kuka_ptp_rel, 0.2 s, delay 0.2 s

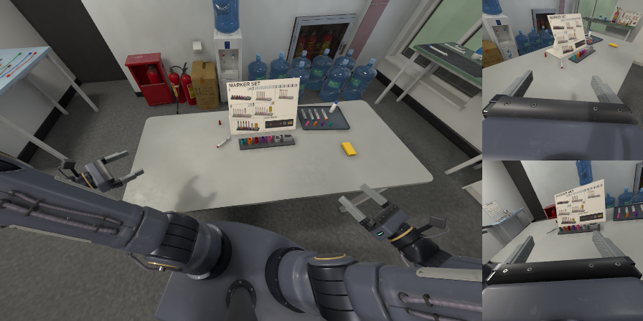R joints 68 8 0 136 65 84 33, 311 -277 289, 73 68 -11, 64 -73 -24, 110. L joints 97 21 11 104 57 90 32, 261 497 254, 85 -47 -24, -49 -87 0, 110. Torso joints 498. Base. Head 14 56. Camera 38 20 760, 54 13 -83, 24 -97 0

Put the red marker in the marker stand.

SET_base({forward 35.7, left -55.4, turn_left 1.79})
